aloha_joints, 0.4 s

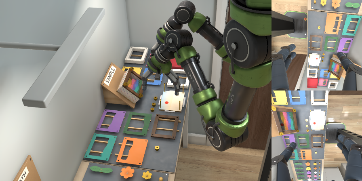R joints 10 -14 143 10 -90 168, 382 -255 284, 0 0 -100, -100 -10 0, 113, tips 0 -66 145, 12 64 147, -12 64 147. L joints -51 4 124 -30 -99 -142, 377 -56 285, 0 0 -100, 100 0 0, 113, tips 0 66 146, 12 -64 147, -12 -64 147. Torso joints 759. Base. Camera 158 946 1128, 24 -74 -63, -97 -24 -8
[-0.884, 0.068, 2.172, -0.525, -1.726, -2.476, 0.90, 0.000, 0.066, 0.146, 0.012, -0.064, 0.147, -0.012, -0.064, 0.147, 0.171, -0.251, 2.495, 0.171, -1.567, 2.932, 0.89, 0.000, -0.066, 0.145, 0.012, 0.064, 0.147, -0.012, 0.064, 0.147, 0.759, 0.000, 0.000, 0.000]

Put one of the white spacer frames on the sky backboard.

[-0.884, 0.069, 2.173, -0.525, -1.727, -2.477, 0.90, 0.000, 0.066, 0.146, 0.012, -0.065, 0.147, -0.012, -0.065, 0.147, 0.170, -0.251, 2.496, 0.170, -1.568, 2.933, 0.90, 0.000, -0.066, 0.145, 0.012, 0.064, 0.146, -0.012, 0.064, 0.146, 0.716, 0.000, 0.000, 0.000]
